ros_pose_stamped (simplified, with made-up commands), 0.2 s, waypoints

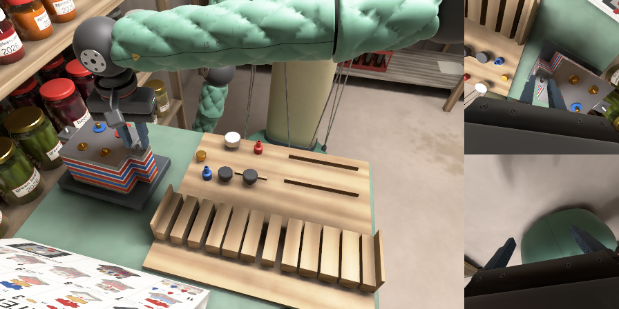R 267 -297 198, -36 34 -87, -87 -46 18, 110. L 777 -193 992, 0 0 -100, 33 -95 0, 25. Base. Camera 1115 158 1441, -62 -25 -74, -37 93 -1
right_pose: {position: {x: 0.2671, y: -0.2971, z: 0.1978}, orientation: {x: -0.816, y: 0.519, z: 0.251, w: 0.050}}
right_gripper: {position: 0.1100}
left_pose: {position: {x: 0.7769, y: -0.1926, z: 0.9922}, orientation: {x: 0.986, y: 0.165, z: -0.001, w: 0.000}}
left_gripper: {position: 0.0247}
base: {forward: 0.0000, left: 0.0000, turn_left: 0.000}

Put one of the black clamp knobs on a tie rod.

right_pose: {position: {x: 0.2671, y: -0.2972, z: 0.1976}, orientation: {x: -0.816, y: 0.519, z: 0.250, w: 0.050}}
left_pose: {position: {x: 0.7697, y: -0.1776, z: 1.0088}, orientation: {x: 0.974, y: 0.224, z: -0.008, w: 0.025}}
base: {forward: 0.0000, left: 0.0001, turn_left: 0.001}
